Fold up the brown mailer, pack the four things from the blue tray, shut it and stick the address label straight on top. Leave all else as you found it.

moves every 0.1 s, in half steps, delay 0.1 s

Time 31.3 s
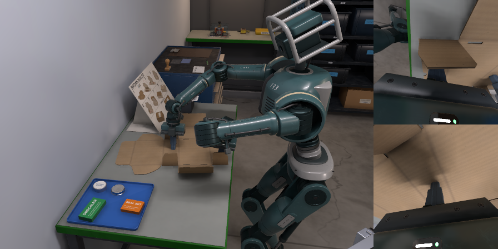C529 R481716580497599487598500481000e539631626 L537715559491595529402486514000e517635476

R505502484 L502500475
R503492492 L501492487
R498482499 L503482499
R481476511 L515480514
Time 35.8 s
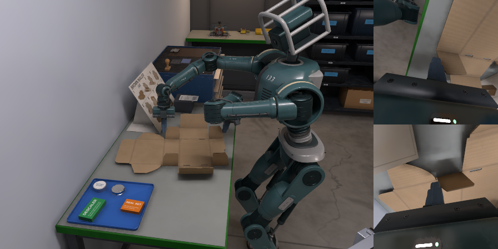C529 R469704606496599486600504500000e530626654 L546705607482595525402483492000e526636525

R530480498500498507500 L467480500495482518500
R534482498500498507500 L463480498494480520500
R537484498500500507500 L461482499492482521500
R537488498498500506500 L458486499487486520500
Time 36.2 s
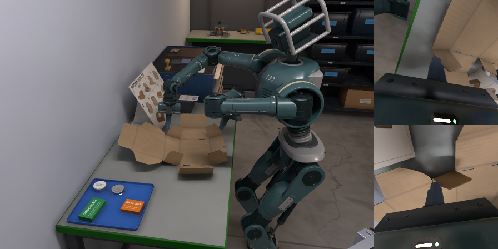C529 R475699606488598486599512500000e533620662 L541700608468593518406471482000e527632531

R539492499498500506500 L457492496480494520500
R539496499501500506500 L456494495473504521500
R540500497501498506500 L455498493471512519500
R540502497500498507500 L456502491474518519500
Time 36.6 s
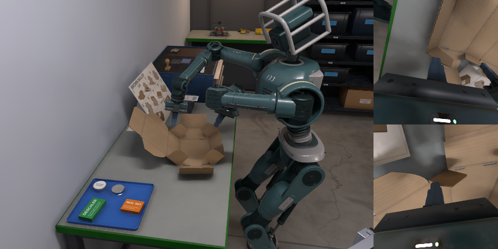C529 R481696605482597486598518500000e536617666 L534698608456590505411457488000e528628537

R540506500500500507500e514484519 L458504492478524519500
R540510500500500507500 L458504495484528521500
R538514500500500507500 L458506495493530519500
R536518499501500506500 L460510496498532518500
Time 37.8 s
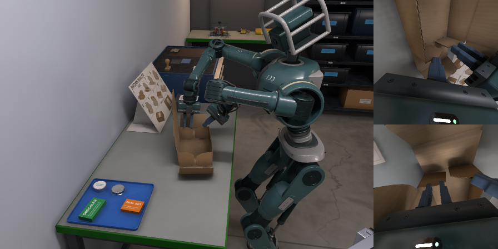C529 R499698605495599486600505500024e539615671 L520697608436574521430432522000e528621534

R526502500501500472500e491504487
R523502501501500479519e494504491
R521502501
R515506502501500498500
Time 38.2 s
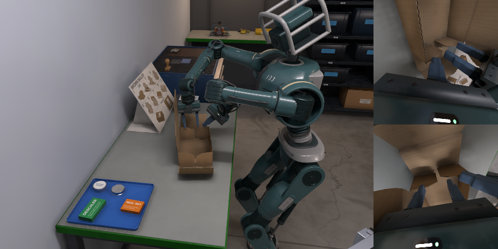C529 R504697604512598486599488500057e538615669 L520697608436574521430432523000e528621534

R511512502501500513500
R504516500500500522500
R504516500501500517500
R503514502504500509500
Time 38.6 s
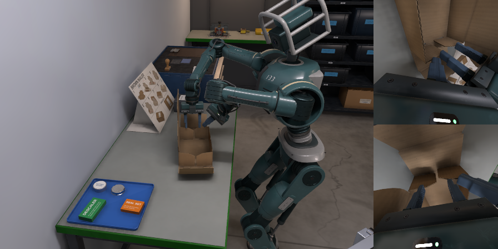C529 R505698604500599486600500500057e539614671 L520697608436574521430432523000e528621534

hold
R502512501
hold
hold
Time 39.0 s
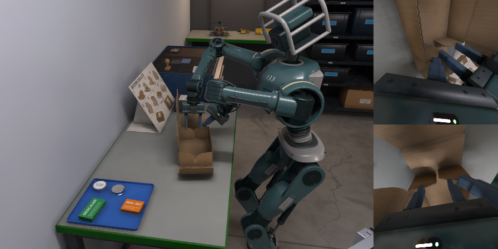C529 R505699604498599487600502500056e540614671 L520697608436574521430432522000e528621534

L502498494
L505488489
L508482479498506496500
L508480462496514495500
R502512501507500500500 L511474431491526492500e494450420
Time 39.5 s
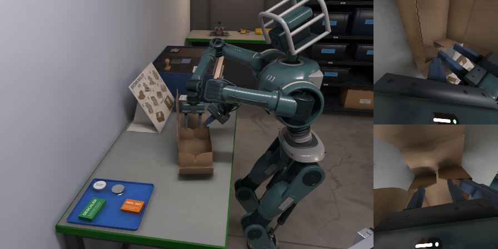C529 R505699604498599487600502500056e540614671 L521694604438575522429434526000e527617529

R502512501513500499500 L515466403485534490530e500432388
R503512499514500500500 L508468384483542486500e513432357
R503512499514500500500 L497476375481548485500e533434341
R504512500514500500500 L487486371482550484500e555436343
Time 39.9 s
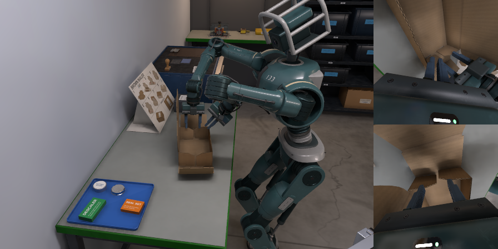C529 R505699604498600496600502500056e537612666 L522687583451582529436443551016e529602500

R504512500512500500500 L484492373482550484500e570438364
R503512499507500500500 L482494391485544486500e573434409
L483496408488536490500e563444443
L482496417487532491500e551470450
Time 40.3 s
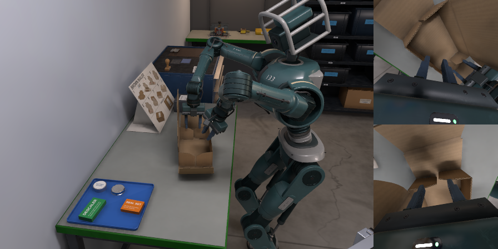C529 R505699604498600503600502500056e535611663 L519686559468589532451456575030e541592480

L480496416487534491500e543512428
L480498412487536491500e542550413
L481502407488536490500e542572413
L480506397486540489500e542586420
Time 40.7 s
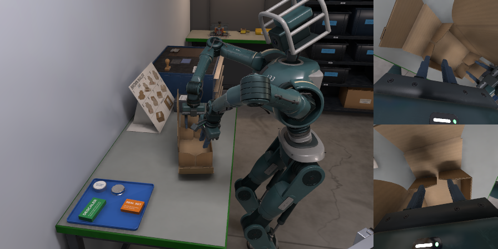C529 R505699604498600503600502500056e535611663 L514685537483594529471468590030e553598460

L476510385483542489500e540584433
L477524388485536490500e531570456
L482540405488528492500e519556474
L487558435492518497500
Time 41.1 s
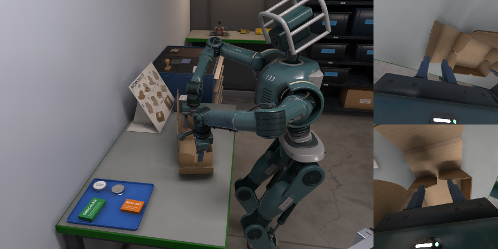C529 R505699604498600503600502500056e535611663 L509688514498598522494478597030e561613449

L494570458496508500500
L497562475
L499544487
L499522494
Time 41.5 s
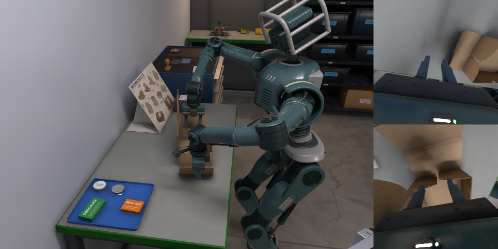C529 R505699604498600503600502500056e535611663 L508701505500598519500481598030e560619448

hold
hold
L500510512514500500508
L502520523528502501519
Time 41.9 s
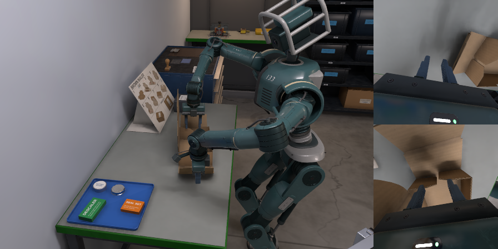C529 R505699604498600503600502500056e535611663 L508703505500598520500480598031e561620447

L501516532532500502500
L499504539533500500516
L498502544532500499500
L499502547532500499515
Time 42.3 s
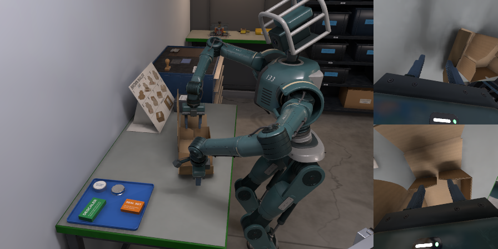C529 R505699604498600503600502500056e535611663 L508706512500590543500457590059e563625446

L499502549533500500500
L499502549532500502509
L499502549532500502500
L498500551532500499493
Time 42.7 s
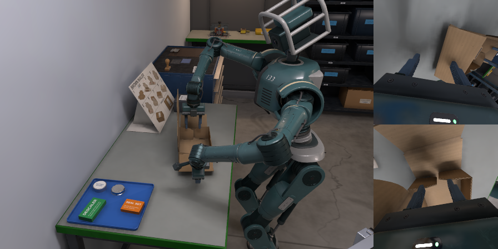C529 R505699604498600503600502500057e535611663 L508706521500579561500439579078e563630446

L499500547529502499500e504556505
L498498541525502502485e517574504
L498492532519500500500e515554502
L500484531510498499492
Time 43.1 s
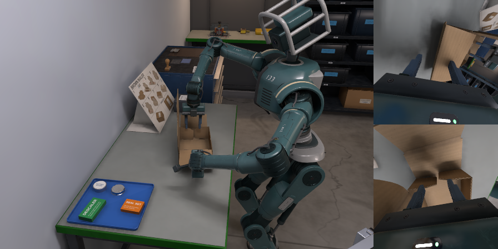C529 R505699604498600503600502500056e535611663 L508706532501562579501421562058e565644447

L500480533500500500500
L500478538493500500500
L499480542486500500500
L500484545479500499506
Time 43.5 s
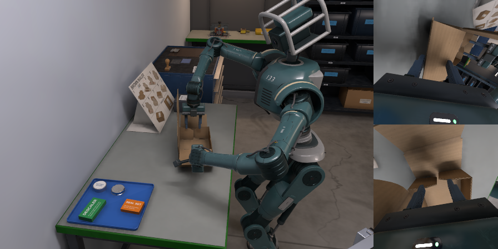C529 R505699604498600503600502500056e535611663 L508702538500562579500421562054e563643448

L500498548474500500500
L500512545469500500500
L501520529465500499493
L501524510465500499486e453464536
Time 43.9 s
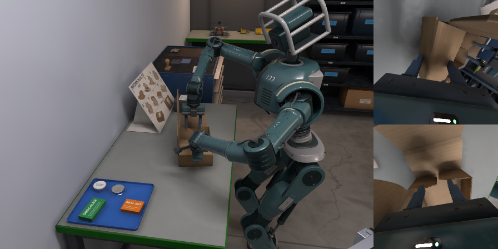C529 R505699604498600503600502500056e535611663 L508701549500577564501436577060e550636456

L498524499463498502500e459464535
L499522494462496507490
L497520493463496510493
L495518492465494511497
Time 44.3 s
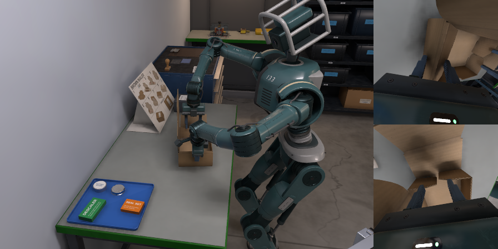C529 R505699604498600503600502500056e535611663 L508705549496591540501460591039e542629463

L493518493467494515500
L492520495467496519494
L492520495467496522500
L492520490469496526488
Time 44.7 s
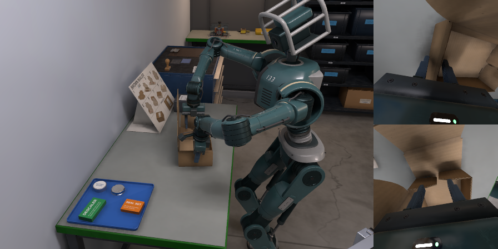C529 R505699604498600503600502500056e535611663 L507708548485597520501480598032e537627470

L494518484473496528500
L494516480477498528477
L495516478484498521500
L497516479491498511500
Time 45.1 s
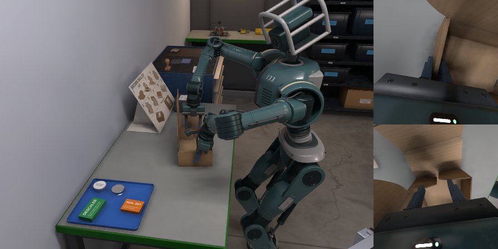C529 R505699604498600503600502500056e535611663 L506710547462593501501500600010e533627478

R503512502503500499500 L497516482495500504500
hold
hold
hold
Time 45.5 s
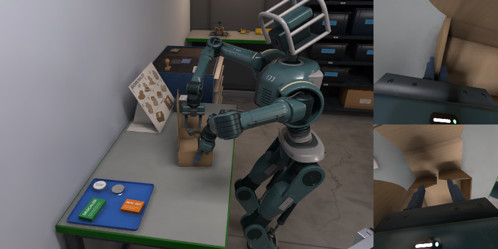C529 R506699604498600503600502500056e535611663 L506710546460591500501501600008e533627478

hold
hold
L494526487494498501508
L490536489493498500500
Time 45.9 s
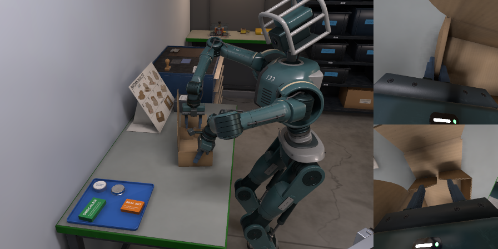C529 R506699604498600503600502500056e535611663 L506710546460591500501501600008e533627478

L490538486487498501508
L495526485482498498500
L496522483481498497508
L496524483482496498510
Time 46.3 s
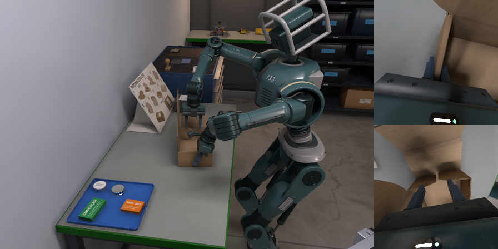C529 R506699604498600504600502500056e535611663 L505713546458591495502506600012e531628481

L496528483487496499508
L498528489
L496532491
R499508502 L496536491
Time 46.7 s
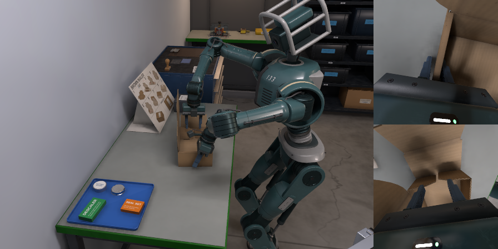C529 R506699604498600504600502500056e535611663 L505715545459591490501511599021e530629483

R500496504500494500500
R498480506497484501497 L496532491497498501510
R496462510496474502500 L494520494502498501500
R496454517496466502500 L495506497506500502500
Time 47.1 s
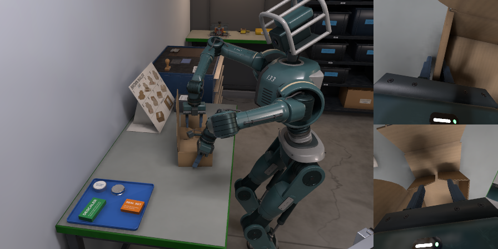C529 R506697605498600503600502506056e536610664 L506715545460591489501512599022e530629483

R498464525496462502497e526480533 L493504503
R500476531496462502500
R501482532496462502497
R501484532496462502500 L498508496502500501500
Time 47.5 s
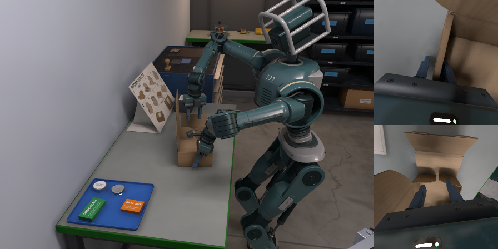C529 R506688611495600498593505535047e544607674 L505714545460591492501509600030e531628482

R501484532498462503497
R501484532498464503500 L499508497
R501490536496464502497
R499500542496462502500
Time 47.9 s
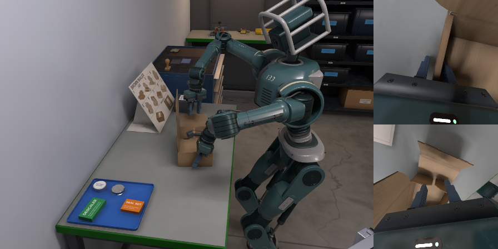C529 R507684618494600494580508560041e550608682 L505714545459591492501509600030e531628482

R499508549496462502497
R499512554496462502500
R498516556496462502497e538516534
R498516556496462502500e535512527
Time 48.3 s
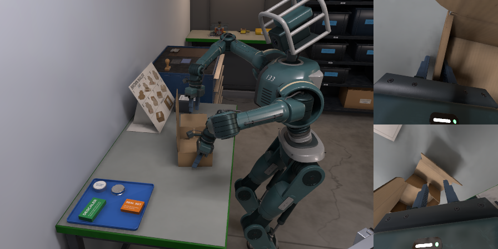C529 R507686629495599489559512580035e559612690 L505714545459591492501509600030e531628482

R498514556496462502497
R499514554498462503500
R498520551497462505500
R498526544496462502500
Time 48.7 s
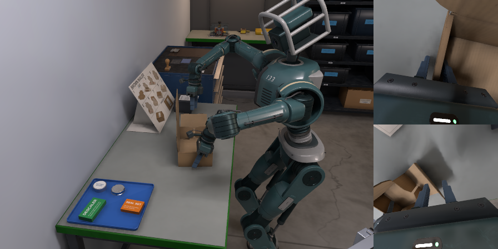C529 R507689641496599485534515593032e566616695 L505714545459591492501509600030e531629482

R498540529496462502500
R499550516496464502500
R500548507498472503500
R499536502499480502500
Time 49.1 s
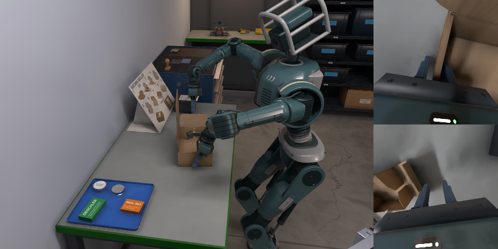C529 R507697646499598482510518598032e567619696 L505714545459591492501509600030e531629482

R500518500500488500500
hold
hold
R503502476488500500509
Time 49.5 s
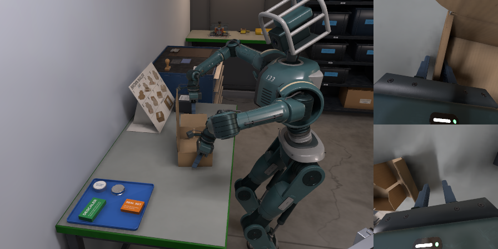C529 R507701647500598481500519598032e566621696 L505714545459591492501509600030e531629482

R508506453474500500521
R506506449469500500500
R501504453468500501519
R500504455467500500500e502514501
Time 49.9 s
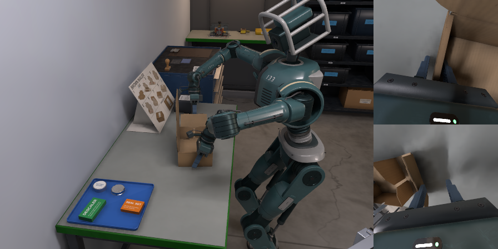C529 R508702638500593464500536593057e567624696 L505714545459591492501509600030e531629482

R499504457467500500513e498512499
R500506455467500500500e499518497
R500508455465500499507e497528498
R500508460471500498500e495530497
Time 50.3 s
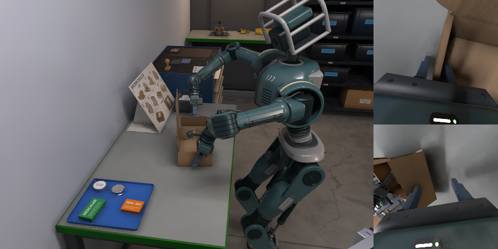C529 R508703630499583444500556583074e567627696 L505714545459591492501509600030e531629482

R499506461477500499500e499540497 Le499498502
R499504464478500500496e514564500
R500502467479502499500e515564498
R500504469484502499489e512554496
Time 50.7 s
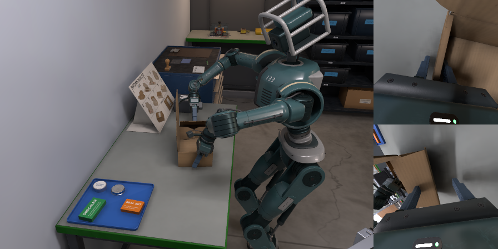C529 R508704621500569427500573569080e568640696 L505714545459591492501509600030e531627483

R499496464487500501500e500534493
R499490464492500502484e493514493
R500484462497500501500e488504492
R500480460503500499494
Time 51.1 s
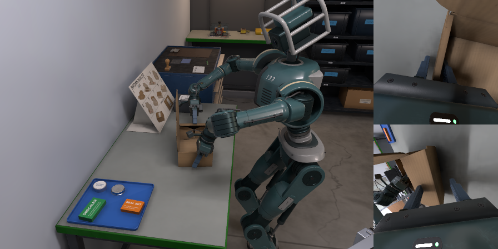C529 R508703613499562422500578562064e568644695 L505714545459591492501509600030e531628482

R500480455507500500500
R501486451514500500500
R501498453522500500500
R501512458529500499496
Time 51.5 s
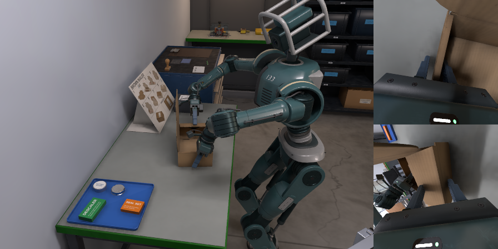C529 R508699604499568427500573568058e561642692 L505714545459591492501509600030e531628482

R501522472533500500500
R500526488536500499492
R500526496537502502500
R500524496536504506490
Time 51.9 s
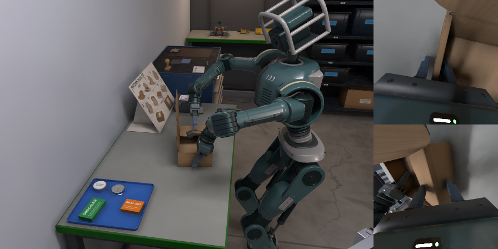C529 R508702600500583444500556583048e554639687 L505714545459591492501509600030e531627482

R498524499534504510500e464478470
R497522498533504512496
R496522500534506514500
R494524498531506518495
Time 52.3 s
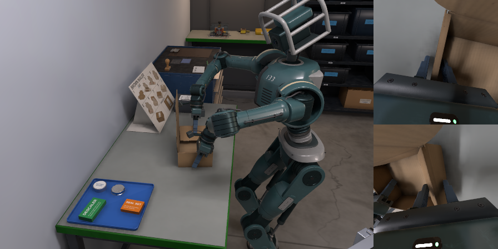C529 R508706601492595469500532595036e547634681 L505714545459591492501509600030e531628482

R493524503529504521500
R493522503527504524490
R493520507525502528490
R493518507521500530490
